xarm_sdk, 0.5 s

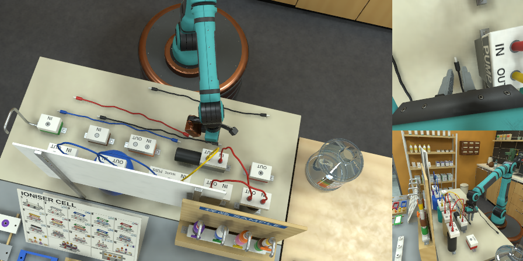R 554 333 829, 6 19 -98, 97 24 10, 20. Base. Camera 1116 418 2494, -32 -10 -94, -43 90 5
arm.set_servo_cartesian([553.8, 333.4, 829.4, 174.0, -9.8, 104.9])
arm.set_gripper_position(157)
base.move(0.0, 0.0, 0.0)

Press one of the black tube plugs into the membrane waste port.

arm.set_servo_cartesian([556.5, 334.2, 796.4, 173.6, -9.7, 104.9])
arm.set_gripper_position(159)
base.move(-0.1, 0.0, 0.0)
